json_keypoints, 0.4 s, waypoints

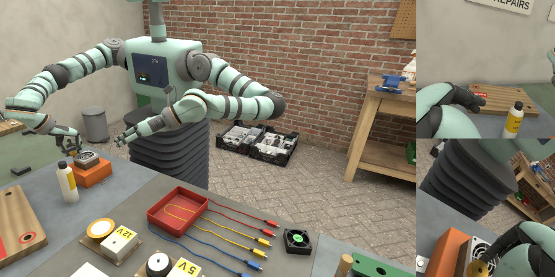R 479 -16 106, 0 0 -100, -92 40 0, 11, tips 12 23 104, 12 56 105, 6 38 53. L 435 229 219, 1 -82 -58, -100 -1 0, 81, tips 13 10 103, 18 -89 104, 3 -89 105. Base. Camera 889 740 544, -78 -44 -45, -50 86 3
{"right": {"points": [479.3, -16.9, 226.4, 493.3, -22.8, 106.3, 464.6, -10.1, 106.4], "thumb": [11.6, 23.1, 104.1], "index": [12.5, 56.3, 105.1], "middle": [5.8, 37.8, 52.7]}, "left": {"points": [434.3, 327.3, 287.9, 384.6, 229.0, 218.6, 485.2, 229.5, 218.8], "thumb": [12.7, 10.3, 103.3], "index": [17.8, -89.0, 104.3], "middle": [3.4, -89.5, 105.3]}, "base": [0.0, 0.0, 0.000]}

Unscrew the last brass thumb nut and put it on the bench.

{"right": {"points": [479.7, -17.1, 230.9, 488.9, -20.1, 110.9, 470.1, -13.3, 111.0], "thumb": [12.6, 26.2, 103.6], "index": [13.4, 50.0, 103.8], "middle": [5.8, 37.8, 53.6]}, "left": {"points": [433.7, 327.4, 286.7, 385.0, 227.8, 218.5, 485.6, 229.3, 218.8]}, "base": [0.1, 0.1, 0.000]}
